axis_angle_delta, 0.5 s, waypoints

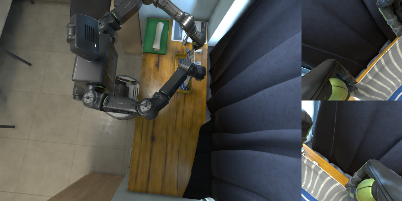R 625 25 1002, -2 13 -99, 99 13 -1, 0, tips 14 42 124, 21 49 125, 3 52 127, -12 47 122, -27 49 109. L 623 208 996, 2 4 -100, -98 21 -1, 0, tips 14 -43 124, 21 -52 126, 4 -49 124, -13 -46 122, -28 -49 110. Base. Camera 367 -360 1922, -2 20 -98, 100 8 0

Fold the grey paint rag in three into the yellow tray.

right position: -2.1 0.0 -2.0; rotation: 0.39 0.59 0.71 0.1; thumb: 0.4 2.1 -1.0; index: -0.1 -1.3 -0.6; middle: 0.1 -0.8 -0.5; ring: 0.0 0.1 0.0; little: 0.0 0.0 0.0
left position: -2.0 -0.1 -2.1; rotation: 0.33 0.92 0.21 0.1; thumb: 0.3 -2.2 -1.0; index: -0.2 1.5 -0.6; middle: 0.0 0.5 -0.2; ring: 0.0 0.0 0.0
base: 0.0 0.0 0.0
